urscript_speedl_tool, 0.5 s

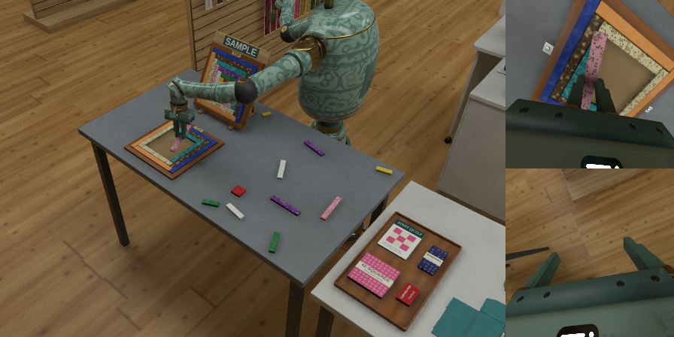R 155 1158 2539, -21 93 31, 78 -3 63, 110. L -292 1214 1548, -4 99 -12, -93 1 37, 20. Base. Camera 1313, 0 67 74, 100 0 0

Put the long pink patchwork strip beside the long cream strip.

speedl(in_tool([0.000, 0.000, 0.000, 0.00, 0.00, 0.00]), a=5) # right
rq_move(0) # right
speedl(in_tool([-0.083, 0.218, 0.045, -0.12, 0.16, 0.60]), a=5) # left
rq_move(229) # left
set_base([0.000, 0.000, 0.000])
